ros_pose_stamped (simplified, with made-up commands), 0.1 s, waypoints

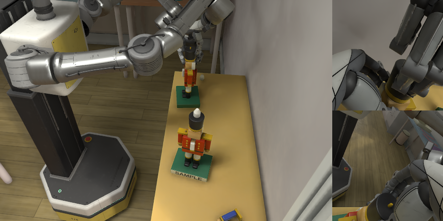R 570 172 275, 0 1 -100, -90 43 0, 43, tips 14 21 134, 25 80 135, 7 81 134, -11 44 68. L 571 182 213, 20 -81 -54, -97 -24 0, 37, tips 14 -24 134, 26 -77 135, 6 -77 135, -11 -46 60. Base. Camera 689 -834 899, -16 70 -70, 98 21 -1
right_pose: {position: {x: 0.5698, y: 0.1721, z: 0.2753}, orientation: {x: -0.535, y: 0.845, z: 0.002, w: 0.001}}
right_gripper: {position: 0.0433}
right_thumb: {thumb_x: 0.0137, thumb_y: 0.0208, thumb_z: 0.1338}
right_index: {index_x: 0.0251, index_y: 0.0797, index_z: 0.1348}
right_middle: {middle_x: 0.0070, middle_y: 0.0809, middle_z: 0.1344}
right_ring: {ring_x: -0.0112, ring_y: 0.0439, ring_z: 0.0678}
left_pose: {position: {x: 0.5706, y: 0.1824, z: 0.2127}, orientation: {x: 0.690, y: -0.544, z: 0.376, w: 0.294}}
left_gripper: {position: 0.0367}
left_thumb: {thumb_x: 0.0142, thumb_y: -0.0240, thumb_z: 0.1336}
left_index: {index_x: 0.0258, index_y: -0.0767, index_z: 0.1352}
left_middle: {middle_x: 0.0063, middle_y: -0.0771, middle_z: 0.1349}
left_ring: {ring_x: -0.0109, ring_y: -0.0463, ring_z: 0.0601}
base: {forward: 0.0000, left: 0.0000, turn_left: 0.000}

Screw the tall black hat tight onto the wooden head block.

right_pose: {position: {x: 0.5689, y: 0.1734, z: 0.2756}, orientation: {x: -0.374, y: 0.928, z: 0.001, w: 0.001}}
right_gripper: {position: 0.0284}
right_thumb: {thumb_x: 0.0147, thumb_y: 0.0357, thumb_z: 0.1315}
right_index: {index_x: 0.0250, index_y: 0.0742, index_z: 0.1341}
right_middle: {middle_x: 0.0070, middle_y: 0.0731, middle_z: 0.1336}
right_ring: {ring_x: -0.0112, ring_y: 0.0450, ring_z: 0.0637}
left_pose: {position: {x: 0.5712, y: 0.1826, z: 0.2121}, orientation: {x: 0.691, y: -0.543, z: 0.375, w: 0.294}}
left_gripper: {position: 0.0224}
left_thumb: {thumb_x: 0.0163, thumb_y: -0.0643, thumb_z: 0.1186}
left_index: {index_x: 0.0236, index_y: -0.0566, index_z: 0.1299}
left_middle: {middle_x: 0.0064, middle_y: -0.0591, middle_z: 0.1288}
left_ring: {ring_x: -0.0109, ring_y: -0.0462, ring_z: 0.0604}
base: {forward: 0.0001, left: 0.0000, turn_left: 0.000}
